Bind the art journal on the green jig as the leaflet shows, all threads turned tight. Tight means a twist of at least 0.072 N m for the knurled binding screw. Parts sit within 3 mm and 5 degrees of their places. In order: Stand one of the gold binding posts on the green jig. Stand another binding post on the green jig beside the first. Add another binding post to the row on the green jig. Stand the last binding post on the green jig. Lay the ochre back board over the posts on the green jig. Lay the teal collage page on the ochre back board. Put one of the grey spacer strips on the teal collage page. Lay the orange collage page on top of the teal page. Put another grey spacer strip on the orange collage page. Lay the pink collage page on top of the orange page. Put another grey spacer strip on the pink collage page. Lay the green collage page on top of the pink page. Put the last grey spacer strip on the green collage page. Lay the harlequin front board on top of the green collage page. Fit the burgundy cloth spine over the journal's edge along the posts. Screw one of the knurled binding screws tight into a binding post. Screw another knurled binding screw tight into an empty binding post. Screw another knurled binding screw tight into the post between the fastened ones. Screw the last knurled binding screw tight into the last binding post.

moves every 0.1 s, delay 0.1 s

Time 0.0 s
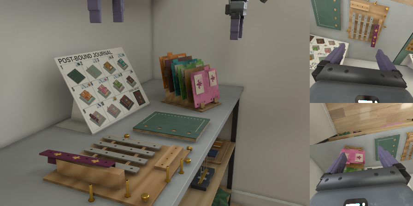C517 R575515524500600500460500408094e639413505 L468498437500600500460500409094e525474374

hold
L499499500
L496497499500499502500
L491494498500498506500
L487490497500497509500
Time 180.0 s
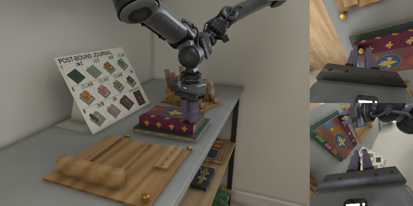C517 R528536512441554440465416459013e633471584 L527579473500600500425500566024e487484416

L500500500499442500500e501503499
L500500500500442500500e499499500
L499500500500442500500e499500499
L500500500500444500487
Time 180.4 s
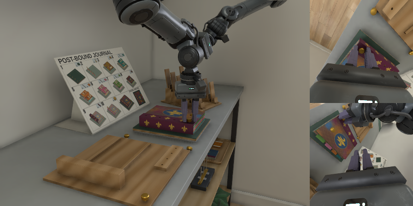C517 R528536512441554440465416459013e633471584 L527579473500600500402500482024e487485416

L501500500500455500500
L500500500500472500500
L499500500500498500500e499498501
L500500500500523500500e496491505
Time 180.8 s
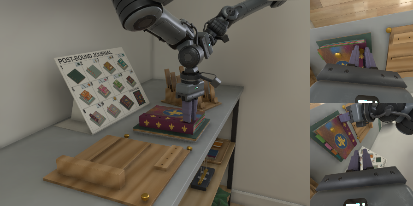C517 R528536512441554440465416459013e633471584 L527579473500600500434501425017e488488414

L500500500500542500500
L500500500500554500500
L500500500500558500500e495483512
L500500500500558501500
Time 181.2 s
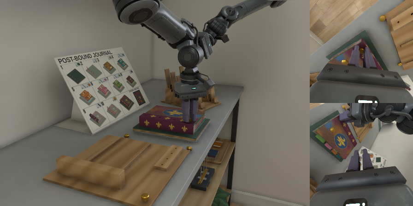C517 R528536512441554440465416459013e633471584 L527579473501600500404501473017e486484417

L499500500500558500500
L499500500500558500500e496481513
L499500500501558500500
L500500500501558500500e498480515
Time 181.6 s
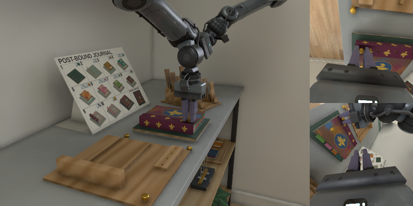C517 R528536512441554440465416459013e633471584 L527579472501600500426501567017e484474424

L500500501501558500500
L500500501500559501500
L500500501501558501500e503480518
L500500501501558500500
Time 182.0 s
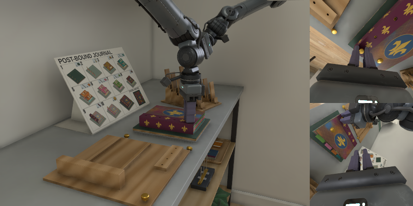C517 R528536512441554440465416459013e633471584 L527579472500600499495501600017e484467429

L500500500500558500500
L500500500500558500500e503487511
L500500500500558500500e502493506
L500500500500558500500e500496502
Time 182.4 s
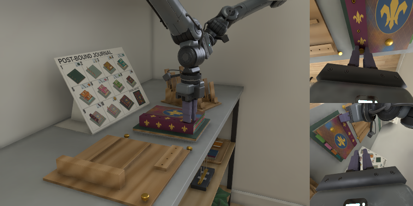C517 R528536512441554440465416459013e633471584 L527580472500600500575500566017e486460436

L500500500500558500500e499499499
L500500500500558500500e499497500
L500500501500558500500e500498501
L500500501500558500500e499500499
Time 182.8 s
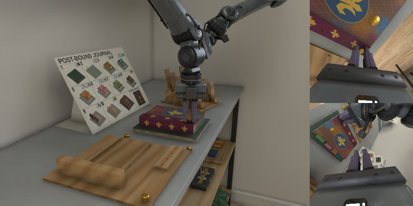C517 R528536512441554440465416459013e633471584 L527580472500600500598500483017e486458437

L500500501500559500500e500498501
L500500501501559500500e500497501
L500500501501558500500e500499500
L499500500500555500510e500495502
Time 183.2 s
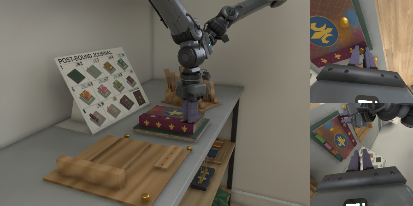C517 R528536512441554440465416459013e633471584 L527580472500600500547500412017e486458438

L499500501500544500507e500498501
L500500501500531500500
R500500500 L500500500500516500500e500500500
hold
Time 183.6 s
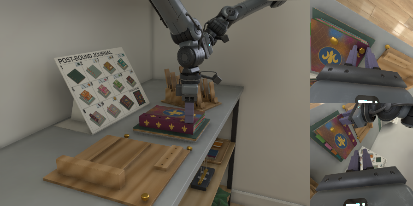C517 R528536512441554440465416459013e633471584 L527580473500600500482500402027e487457439

hold
hold
hold
hold
L500500500500486500500
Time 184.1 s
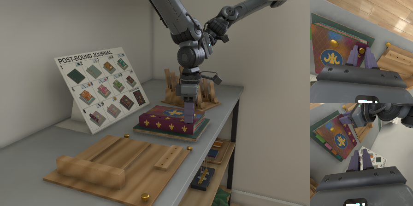C517 R528536512441554440465416459013e633471584 L527580473500600500478500402024e486457438

L500500500500471500500
L500500500500457500500e493525477
L500500500500447500500
L500501499500443500500
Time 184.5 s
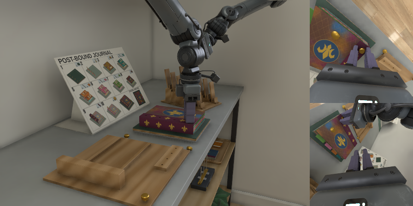C517 R528536512441554440465416459013e633471584 L527579473500600500518500402024e485463433

L500500500500442500500
L500500500500442500500
L500500500500442500500
L500500500500442500500
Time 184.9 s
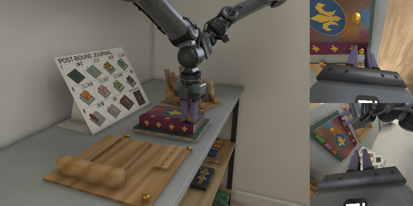C517 R528536512441554440465416459013e633471584 L527580473500600500588500452024e484473424

L500500500499442500500e503513492
L500501500499442500500
L500501501500442501500
L500500499500442500500
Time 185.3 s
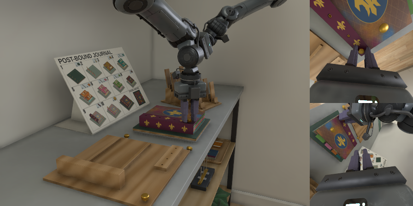C517 R528536512441554440465416459013e633471584 L527580473500600500592500539024e485480420

L500500500500442500500e503511492
L500500500500442500500e501502500
L501500501500442500500e500499502
L500500500499442500500e500499502
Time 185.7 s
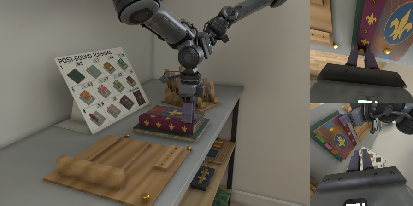C517 R528536512441554440465416459013e633471584 L527580473500600500527500596024e487484416

L500500500499442500500e501502500
L500500500500442500500e500499501
L500500500500442500500e499499500
L500500500500442500500e500500500
